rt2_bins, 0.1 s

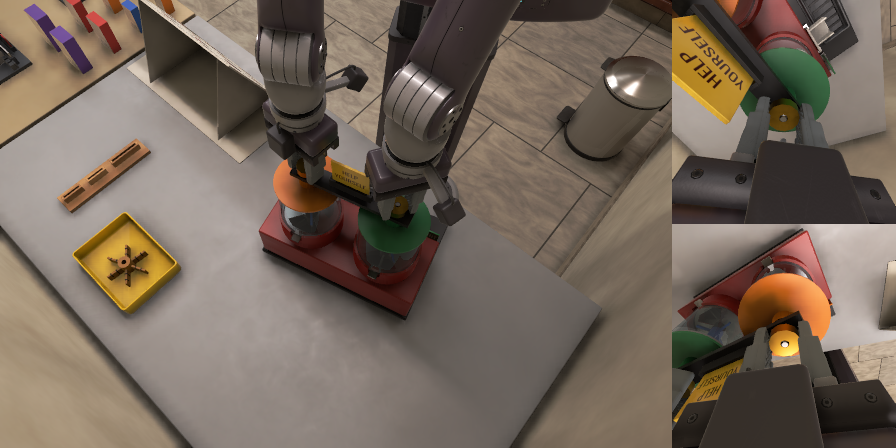R 404 -153 1082, 0 1 -100, -48 -88 0, 30. L 431 -5 1082, -1 0 -100, -52 86 1, 30. Base. Camera 756 -4 1667, -42 -12 -90, -27 96 0

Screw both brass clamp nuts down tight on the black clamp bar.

0 128 128 128 128 128 93 197 128 128 128 128 128 93 197 128 128 128
